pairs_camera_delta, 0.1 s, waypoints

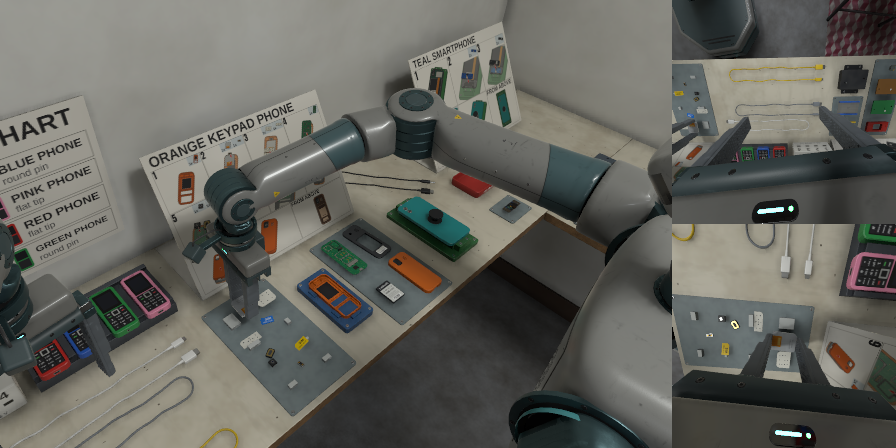R -174 148 975, -5 74 67, -64 -54 54, 43. L -339 215 620, -4 74 67, -63 50 -59, 128. Base. Camera 1616, 4 -74 -67

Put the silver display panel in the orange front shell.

R: position x=+59 y=-18 z=+14 rotation rx=-0.4 ry=+0.4 rz=-0.1 grip=-2 | L: position x=-1 y=+0 z=+1 rotation rx=+0.0 ry=-0.1 rz=+0.1 | base forward=-1 left=+0 turn_left=+0.0
